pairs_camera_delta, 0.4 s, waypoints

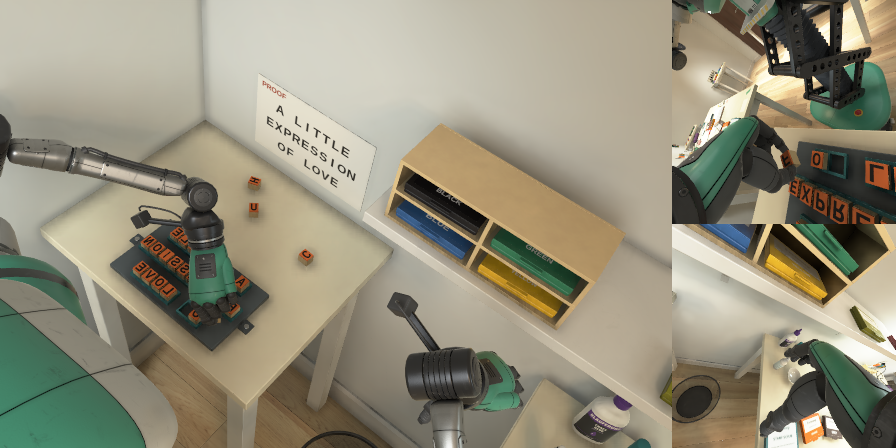R 169 236 858, -13 62 77, 87 -30 39, 96, tips 15 -12 123, 21 106 124, 4 106 125, -13 107 122, -28 104 102. L -216 154 1123, 8 61 79, -7 -78 62, 10, tips 15 -29 124, 16 -63 125, 7 -45 63, -10 -42 56, -22 -41 51. Base. Camera 1060, 13 -62 -77

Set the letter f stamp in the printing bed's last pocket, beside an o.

R: position x=+0 y=+0 z=+0 | L: position x=-46 y=-22 z=+15 rotation rx=-4.9 ry=+22.5 rz=+28.1 grip=-10 thumb thumb_x=+1 thumb_y=-13 thumb_z=-4 index index_x=+2 index_y=+12 index_z=-4 middle middle_x=+0 middle_y=+0 middle_z=+0 ring ring_x=+0 ring_y=+0 ring_z=+0 little little_x=+1 little_y=+1 little_z=+1 | base forward=-1 left=+0 turn_left=+0.0
